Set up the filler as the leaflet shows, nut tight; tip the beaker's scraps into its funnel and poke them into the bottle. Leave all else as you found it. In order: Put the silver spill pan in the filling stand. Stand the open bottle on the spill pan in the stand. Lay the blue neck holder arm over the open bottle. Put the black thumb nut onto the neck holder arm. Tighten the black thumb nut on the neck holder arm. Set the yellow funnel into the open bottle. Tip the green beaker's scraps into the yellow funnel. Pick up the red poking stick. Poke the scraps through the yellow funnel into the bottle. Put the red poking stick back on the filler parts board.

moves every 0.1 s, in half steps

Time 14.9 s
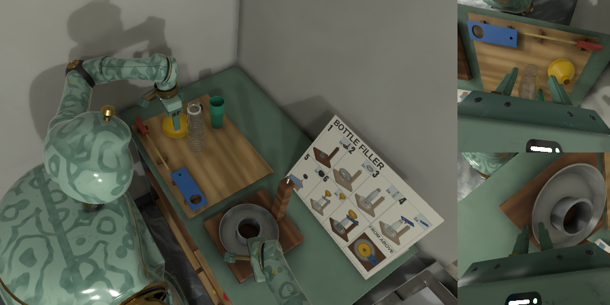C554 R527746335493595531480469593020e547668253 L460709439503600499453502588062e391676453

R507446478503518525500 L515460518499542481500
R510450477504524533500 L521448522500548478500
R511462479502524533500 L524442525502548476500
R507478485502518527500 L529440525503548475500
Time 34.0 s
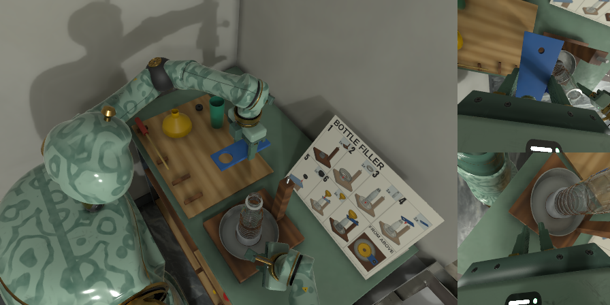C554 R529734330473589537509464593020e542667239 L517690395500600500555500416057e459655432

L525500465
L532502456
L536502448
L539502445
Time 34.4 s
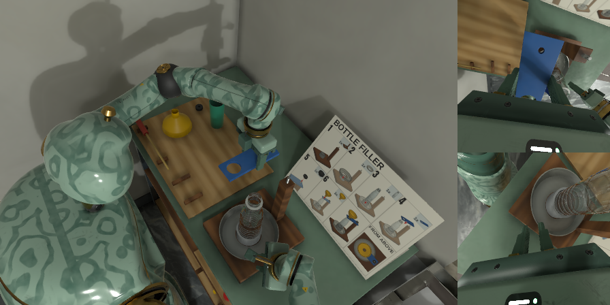C554 R530735330473589537509464593020e542667239 L524691386499600500555500416057e466655424

L540502442
L540504442
L537502445
L535502450501498497500
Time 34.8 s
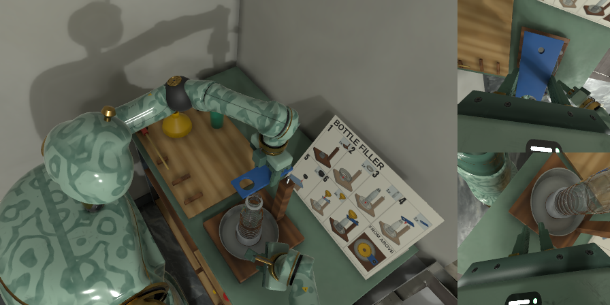C554 R530735330473589537509464593020e542667239 L533691375499600500555500416057e474655412

L526500462
L516500475
L508500488
L504500494
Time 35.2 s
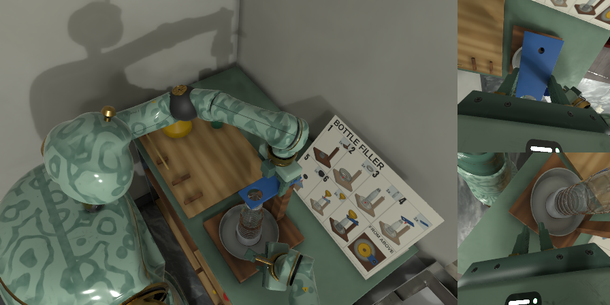C554 R530734330473589537509464593020e542667239 L537692369500600500556500417057e477655405

hold
hold
hold
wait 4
L497496499
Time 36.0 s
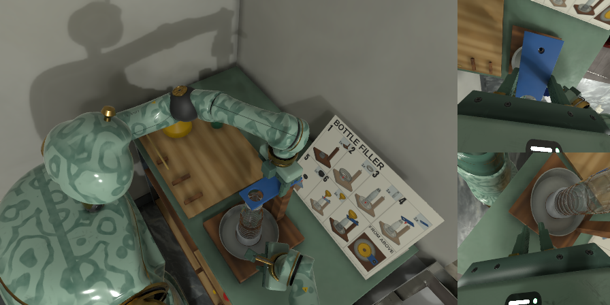C554 R530734330473589537509464593020e542667239 L537692368500600500556500417057e477655404

hold
L498498501
hold
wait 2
L499504498
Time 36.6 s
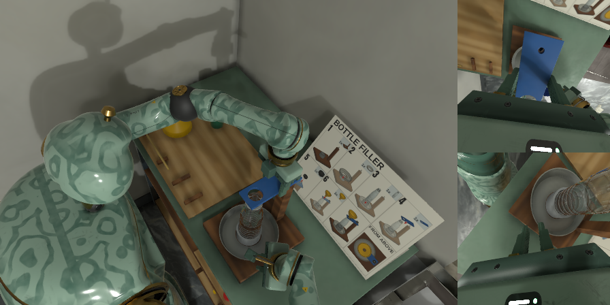C554 R530734330473589537509464593020e542667239 L537692368500600500556500417057e477655404

L499508498500502500500
L500510500
L498510501
L497512499
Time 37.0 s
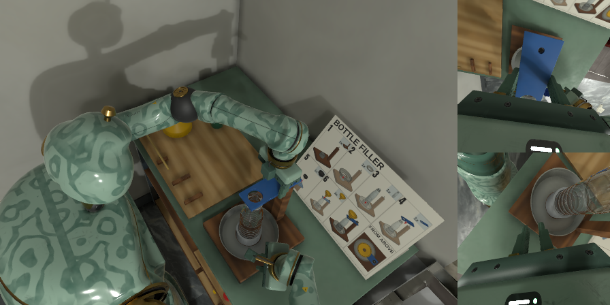C554 R530734330473589537509464593020e542667239 L537694368500600500555500416057e478656405

L499510498e501518502
L500510500e501516502
L498510501
L498510501
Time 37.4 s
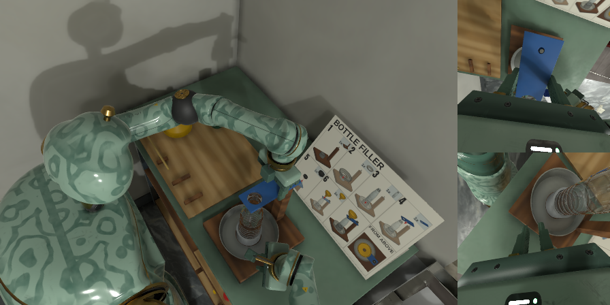C554 R530734330473589537509464593020e542667239 L537697368500600500555500416057e478659405

L498510501
L500512500
L500512500
L497510499
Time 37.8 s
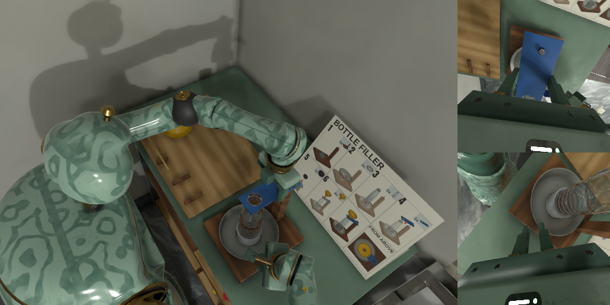C554 R529734330473589537509464593020e542667239 L537699368500600500555500416057e478661406

L498506501
L500506500
L500506500
L499508498
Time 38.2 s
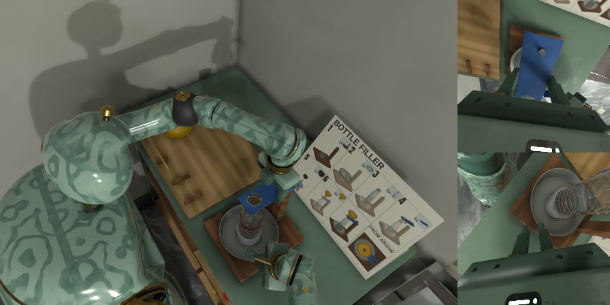C554 R529734330473589537509464593020e542667239 L537700368500600500555500416057e478662406

hold
L500500500
hold
hold
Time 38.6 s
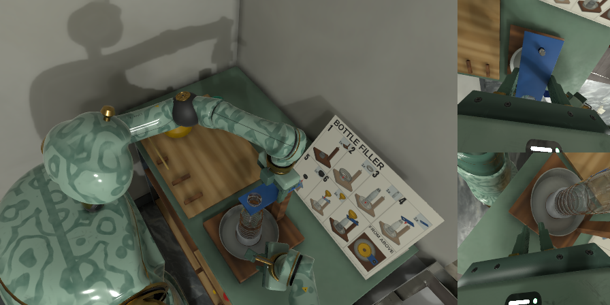C554 R529735330473589537509464593020e542667239 L537700368500600500555500416057e478662406

hold
hold
hold
L497500499500500500519
hold
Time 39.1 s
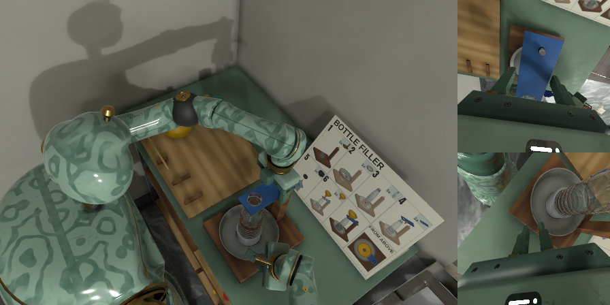C554 R530734330473589537509464593020e542667239 L537700368500600500555500416076e478662406

hold
L500498500
L500494500
L499482503500498500500
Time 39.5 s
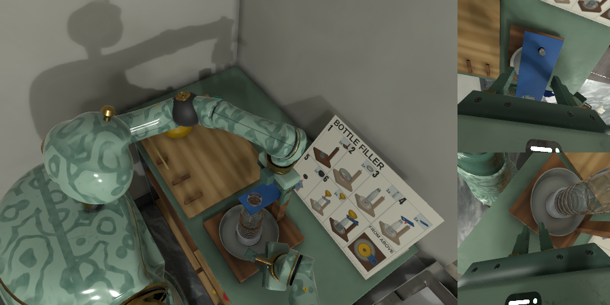C554 R530734330473589537509464593020e542667239 L537699368500600500555500416076e478661406

L493470511500492500500
L484462532500480500500
L473460553500468500500
L463468578500456500500
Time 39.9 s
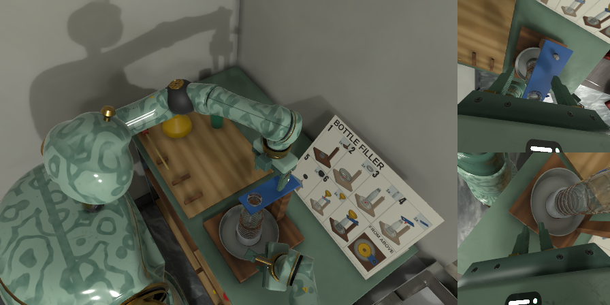C554 R530734330473589537509464593020e542667239 L533692377500600500569500427076e475655411

L455480596500448500500
L451492606498446501500
L448500612499446503500
L448506612501448502500
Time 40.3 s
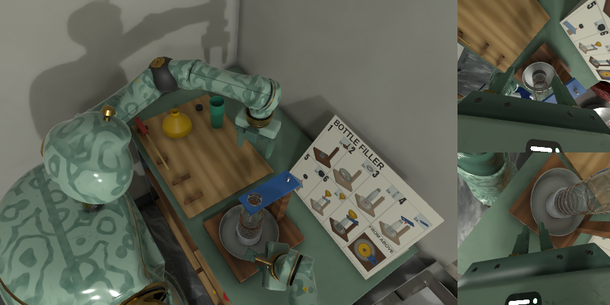C554 R530734330473589537509464593020e542667239 L523690399500600500591500459076e462652428

L448508610501450502500
L446512610501452502500
L446514612500454500500
L448518610500456500500
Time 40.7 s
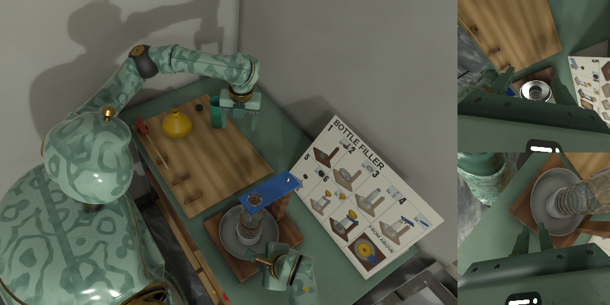C554 R529734330473589537509464593020e542667239 L512693422501600499600499493076e446652441

L449520609501456502500
L449522609501458502500
L449526607501462502500
L448530605503464501500
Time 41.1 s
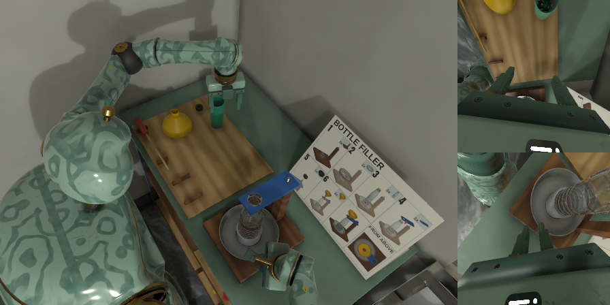C554 R529734330473589537509464593020e542667239 L501699445500600499597500523076e432656449

L450532605502464499500
L452538604502466499500
L451544602500468500500
L452550598500470500500
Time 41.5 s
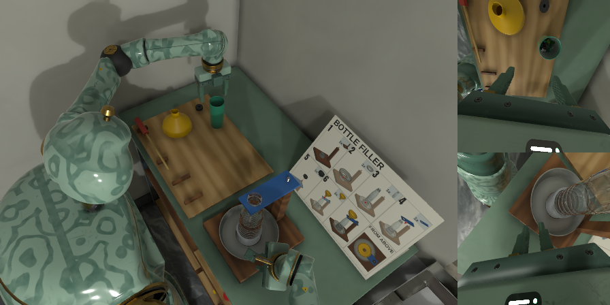C554 R529734330473589537509464593020e542667239 L491707467500600499589500546076e422661453

L455556594503472501500
L456562592503474501500
L458570587502476499500
L461580577502478499500
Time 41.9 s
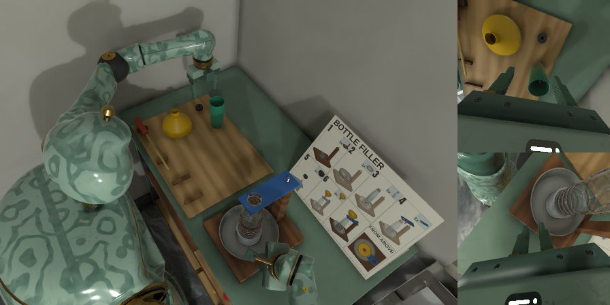C554 R530734330473589537509464593020e542667239 L481722486500600499578501562076e417669454

L464588569502480499500
L472590556502482499500
L480584542502486499500
L488562526502490499500
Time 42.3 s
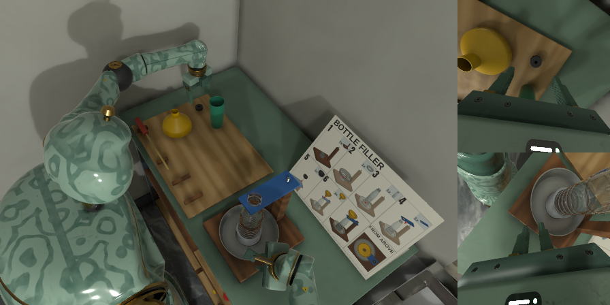C554 R530734330473589537509464593020e542667239 L475740497499600499570501572076e418677454

L494540513502494499500
L500520504
L500508500
L500502500
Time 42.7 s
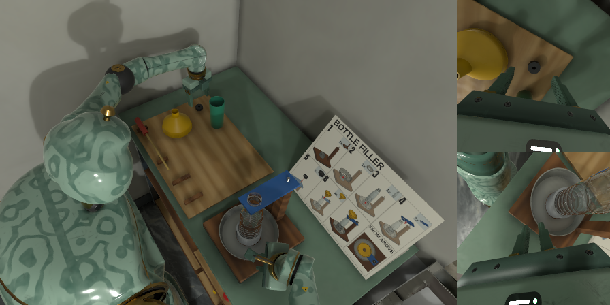C554 R530734330473589537509464593020e542667239 L475744498500600500568500573076e420680453

hold
hold
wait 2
L499504498500504500468
L499512498500512500500
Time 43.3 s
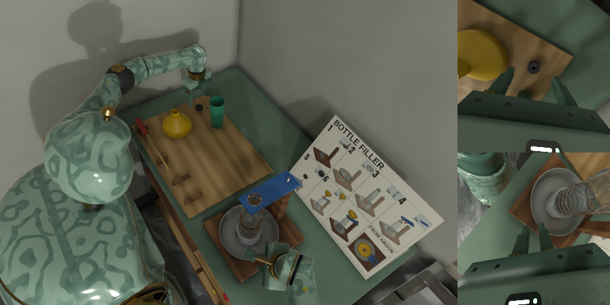C554 R529734330473589537509464593020e542667239 L475744498500600500569500572068e420680453

L500524500500518500500
L498532501500522500500
L498538501500520500500
L500538500502514499500
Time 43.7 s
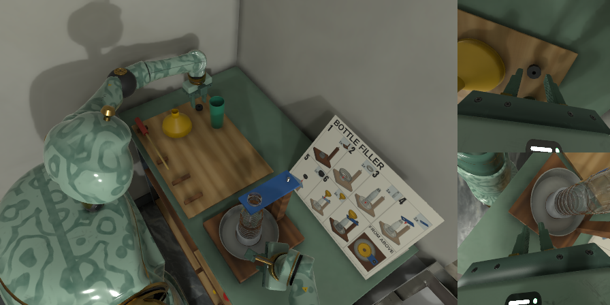C554 R529734330473589537509464593020e542667239 L475751498500600500579500562044e421683452

L497530499
L497520499500502500500
L500510500
hold
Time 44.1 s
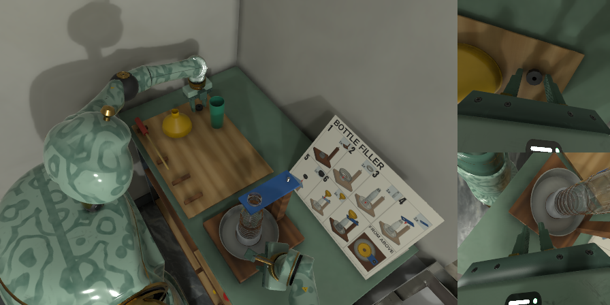C554 R529734330473589537509464593020e542667239 L475756498500600500581500559044e422686452

L500500500
hold
hold
L499498498500502500460
L499498498500502500460
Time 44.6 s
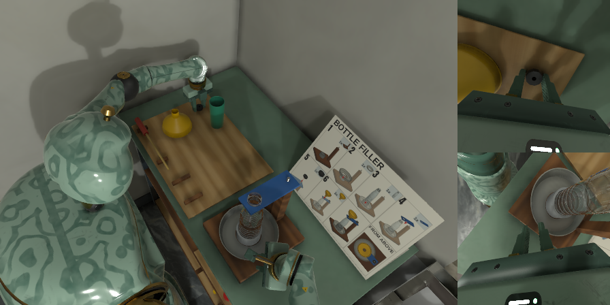C554 R530734330473589537509464593020e542667239 L475756498500600500581500559033e422686452

L498498501500500500467
L498500501
L499498498
L499486498e495486504
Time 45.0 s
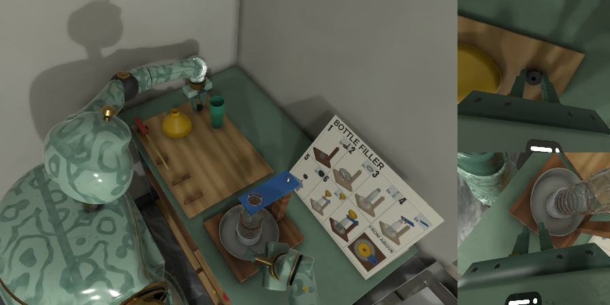C554 R529734330473589537509464593020e542667239 L475756498500600500581500559030e422686452

L498472494500504500500
L494450483500512500500
L489434466500520500500
L485424444500528500500
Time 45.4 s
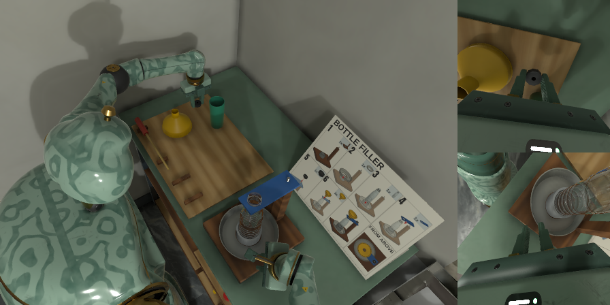C554 R529734330473589537509464593020e542667239 L473745493500600501587500550030e415681454

L485422422498534501500
L488424406496538501500
L493428398496538501500
L501434395496536501500
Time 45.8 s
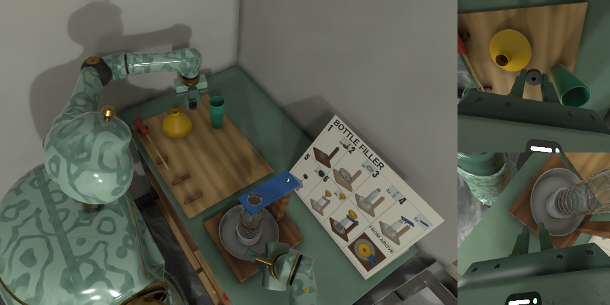C554 R529734330473589537509464593020e542667239 L471729474500600501597500525030e403674455

L508438392498534501500
L517440393498534501500
L523442393496532501500e522470500
L532444394496530501500
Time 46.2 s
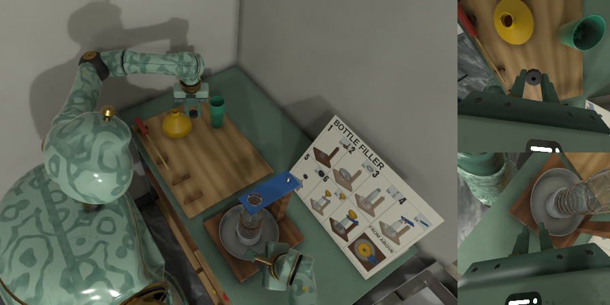C554 R529734330473589537509464593020e542667239 L476717452500600501600500501030e403669455

L541446394498530501500
L549450398498530501500
L556452400498528501500
L561452402500526500500
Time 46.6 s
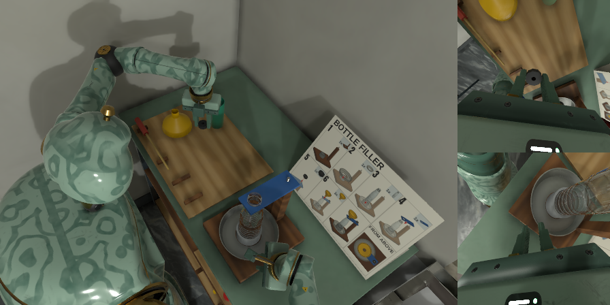C554 R529735330473589537509464593020e542667239 L486707431500600500598500480030e417663454

L564454405500524500500
L568456408497524499500
L570458409497522499500
L573460410499520498500
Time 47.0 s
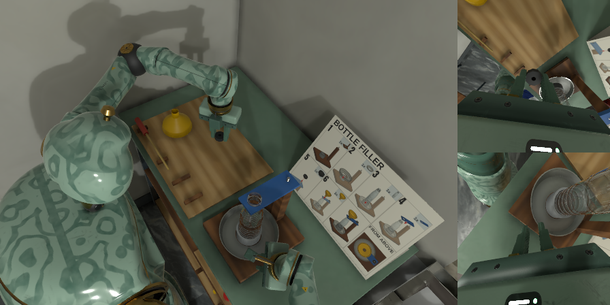C554 R529734330473589537509464593020e542667239 L501697411499600500593501464030e437655447

L577460411499520498500
L580462412499518498500
L581464416499516498500
L582468417499516498500
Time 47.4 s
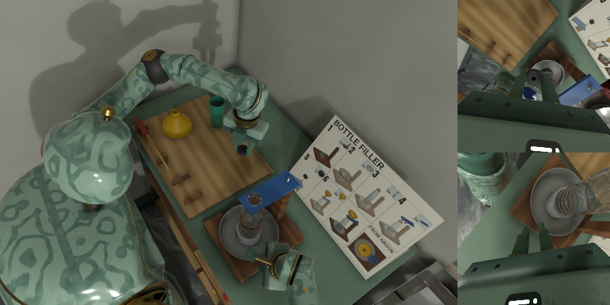C554 R530734330473589537509464593020e542667239 L518690393499600500588501452030e456649432

L584468417501516497500
L586472418501514497500
L585480420499512498500
L574494431499508496500
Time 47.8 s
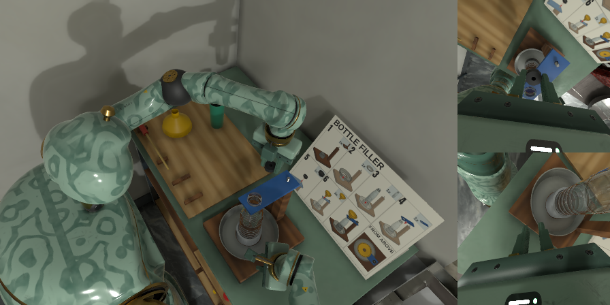C554 R530734330473589537509464593020e542667239 L536685376498600500582501443030e472646410

L559506448500506496500
L537512469
L518514487501502497500
L507510497
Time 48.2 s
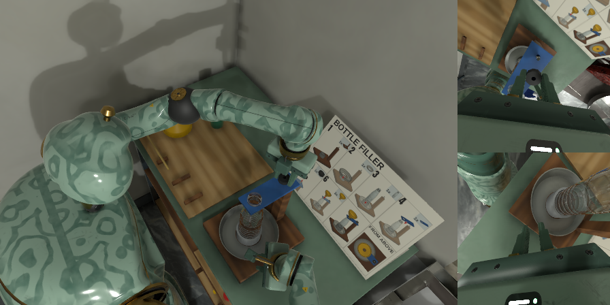C554 R530734330473589537509464593020e542667239 L543687370500600500581501442030e478649397

L502504499
hold
L500500500
hold
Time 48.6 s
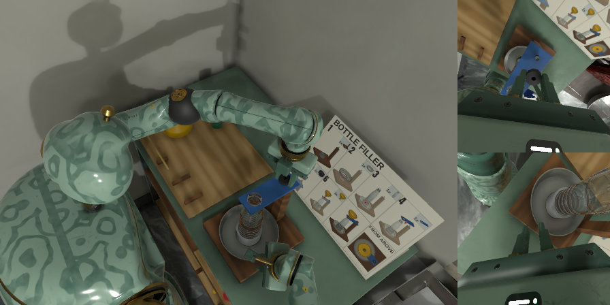C554 R530734330473589537509464593020e542667239 L544688370500600500581500442030e479650396

hold
hold
L502500506
L509502512
L514504520
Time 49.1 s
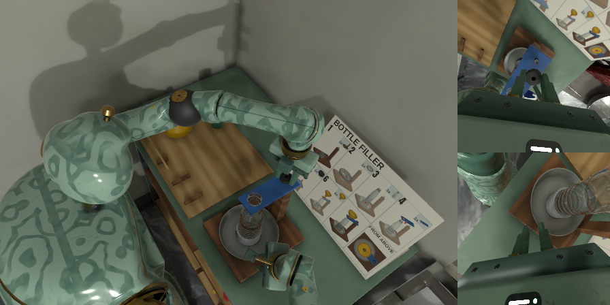C554 R529734330473589537509464593020e542667239 L545688372500600500581500442030e479650396

L517506521
L515506518
L509506514
L505504507
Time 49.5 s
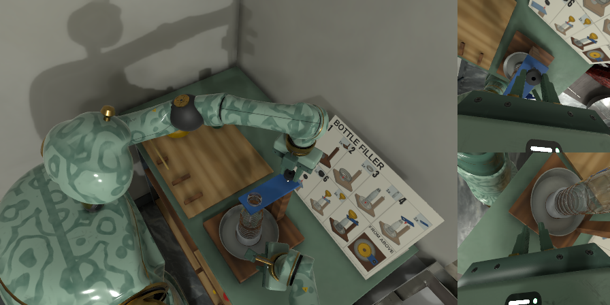C554 R530734330473589537509464593020e542667239 L548690375500600500581500442030e480652394

hold
hold
hold
L498500501500508500500
L498504501500524500500
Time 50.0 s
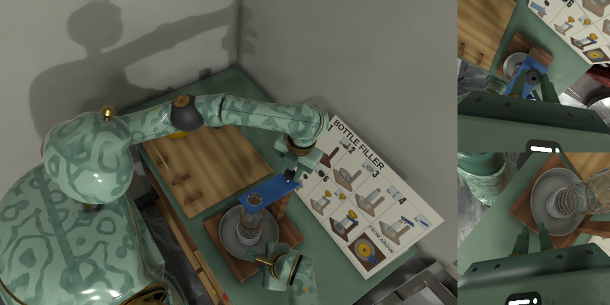C554 R530734330473589537509464593020e542667239 L548690375500600500581500441030e480652393

L500506500500534500500
L500506500500538500500
L499506498500538500500
L497506499500538500500
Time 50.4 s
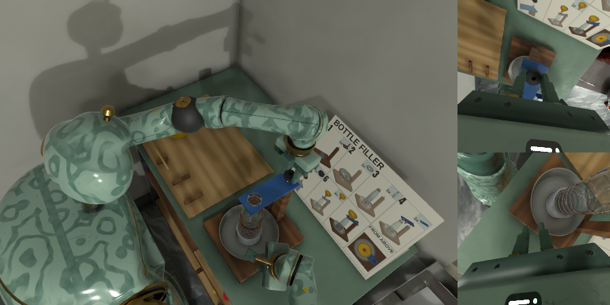C554 R530734330473589537509464593020e542667239 L548692375500600500561500421030e480654394

L497508499500528500500
L498506501500514500500
L500506500
L500506500
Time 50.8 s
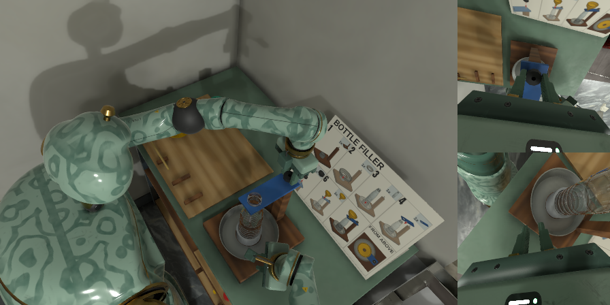C554 R530734330473589537509464593020e542667239 L548693376500600500550500413030e481656395

L497506499
L498506501
L498506501
L498508501
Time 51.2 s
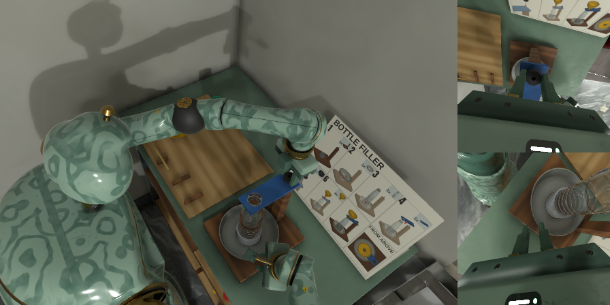C554 R529734329473589537509464593020e542667239 L548694375500600500550500413030e481657395

hold
L500500500
hold
L498500501
